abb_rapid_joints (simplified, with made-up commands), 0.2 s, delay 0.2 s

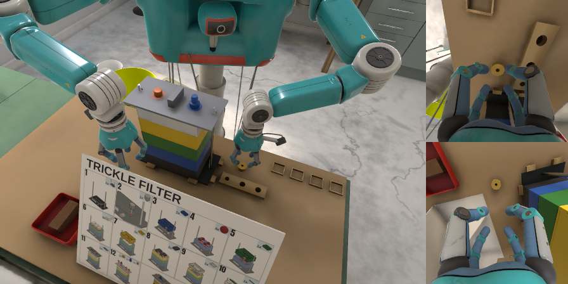R joints 77 53 -80 98 88 -78 -40, 474 -214 172, 0 1 -100, -18 98 1, 42, tips 0 -28 123, 28 0 123, 0 28 123, -28 0 123. L joints 69 37 -86 104 -109 75 117, 387 112 71, 1 0 -100, 84 54 0, 42, tips 0 28 123, 27 0 123, 0 -27 123, -27 0 123. Torso joints 481. Base. Camera 860 -15 702, -65 3 -76, -1 100 5
T_ROB_R: MoveAbsJ [77.3,53.0,-79.9,97.5,88.3,-78.0,-40.4], v10, fine, tool0;
T_ROB_R: g_MoveTo 42.0;
T_ROB_R: Set_thumb [0.0,-27.8,123.1];
T_ROB_R: Set_index [28.0,0.0,123.2];
T_ROB_R: Set_middle [0.0,27.6,123.0];
T_ROB_R: Set_ring [-27.8,0.0,123.0];
T_ROB_L: MoveAbsJ [69.3,36.8,-85.7,104.3,-108.9,74.7,116.7], v10, fine, tool0;
T_ROB_L: g_MoveTo 41.6;
T_ROB_L: Set_thumb [0.0,27.6,123.0];
T_ROB_L: Set_index [27.3,0.0,122.9];
T_ROB_L: Set_middle [0.0,-27.3,122.8];
T_ROB_L: Set_ring [-27.2,0.0,122.7];
Set_torso [481.1];
Set_base [0.0,0.0,0.0];

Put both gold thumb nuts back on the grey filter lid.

T_ROB_R: MoveAbsJ [69.2,53.3,-84.6,97.4,80.4,-69.2,-65.2], v300, fine, tool0;
T_ROB_R: Set_thumb [0.0,-28.6,123.1];
T_ROB_R: Set_index [28.1,0.0,123.2];
T_ROB_R: Set_middle [0.0,28.0,123.0];
T_ROB_L: MoveAbsJ [69.0,36.1,-85.7,103.5,-109.3,74.5,117.4], v20, fine, tool0;
T_ROB_L: g_MoveTo 41.8;
T_ROB_L: Set_thumb [0.0,28.4,123.0];
T_ROB_L: Set_index [27.3,0.0,122.8];
T_ROB_L: Set_middle [0.0,-27.5,122.8];
T_ROB_L: Set_ring [-27.5,0.0,122.8];
